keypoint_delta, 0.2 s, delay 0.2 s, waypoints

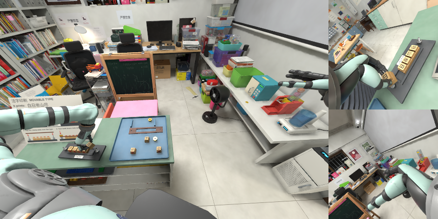R 358 171 292, -62 16 77, 78 3 63, 81, tips 13 -10 103, 18 89 104, 3 90 105. L -426 538 288, -8 99 11, 40 -7 91, 18, tips 12 -23 104, 18 -53 105, 4 -54 105. Base. Camera 641, -2 70 71, 100 3 0

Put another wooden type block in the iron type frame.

R500500500500500500500500500 L470510507504503469527499491t501487497i499508498m500504499 B500500500
